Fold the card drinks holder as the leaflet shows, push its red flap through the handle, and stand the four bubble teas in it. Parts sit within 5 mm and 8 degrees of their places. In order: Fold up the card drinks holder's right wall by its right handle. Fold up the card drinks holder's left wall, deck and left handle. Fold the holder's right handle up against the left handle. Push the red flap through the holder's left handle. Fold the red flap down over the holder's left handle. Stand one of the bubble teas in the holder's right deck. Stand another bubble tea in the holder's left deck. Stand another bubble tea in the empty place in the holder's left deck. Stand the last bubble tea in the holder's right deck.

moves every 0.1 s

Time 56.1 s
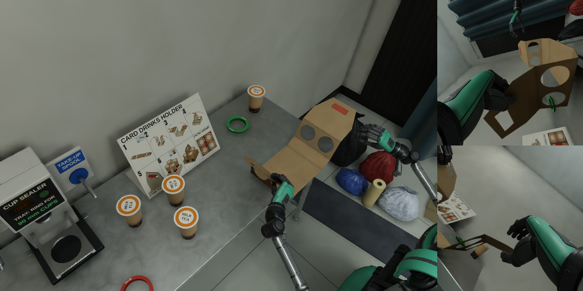C550 R660769491422527556461408491043t515518624i521576625m504576625r488577622l473579609e746806400 L554758422470531590413530460000t519456623i520444626m503451624r488454620l473450609e585770301

hold
R499500501
R494499509501500499500 L500500499
R489498518
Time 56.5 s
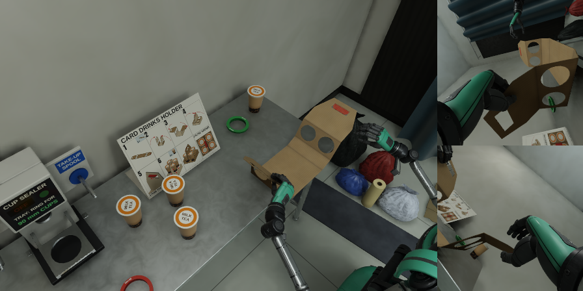C550 R659769493422527556461409490043t515518624i521576625m504576625r488577622l473579609e746805402 L554758422470531590413530460000t519456623i520444626m503451624r488454620l473450609e585769301

R486498522501500499500 L500500500
R486498522501501499500
R486497522501501499500
R486497521501501499500
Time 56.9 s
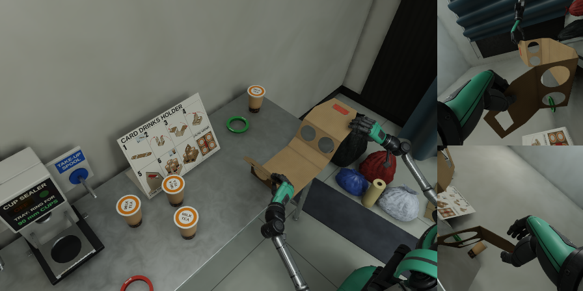C550 R652768503422528557460409489043t515518624i521576625m504576625r488577622l473579609e740805412 L554759422469532590413530460000t519456623i520444626m503451624r488454620l473450609e585769301

R486497522501501499500
R487498520501501499500
R492499513
hold
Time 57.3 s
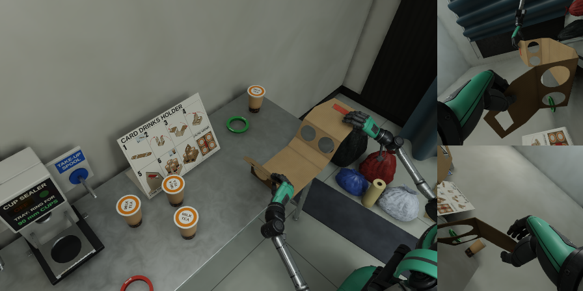C550 R648767510423528558459410489043t515518624i521576625m504576625r488577622l473579609e735803419 L554759422469532590413530460000t519456623i520444626m503451624r488454620l473450609e585769301

R500500500
hold
Rt500502500i500498500m500497500r500497500l500497500
Rt500504500i500495500m500495500r500495500l500495500
Rm500495500r500495500l500495500
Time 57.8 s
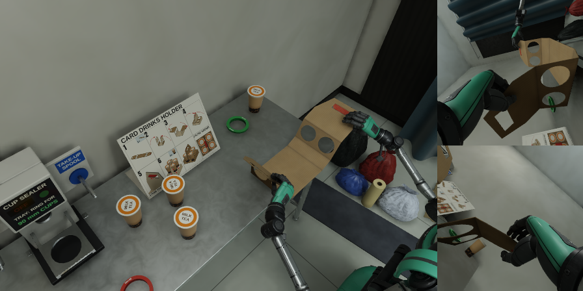C550 R648767510423528558459410489037t515520624i521573625m504572625r488573622l472575609e735803419 L554759422469532590413530460000t519456623i520444626m503451624r488454620l473450609e585769301

Rt500504500i500495500m500495500r500495500l500495500
Rt500503500i500496500m500495500r500495500l500495500
Rt500503500i500496500m500495500r500495500l500495500
Rt500503500i500495500m500495500r500495500l500495500 Lt489473485i499525487m502507497
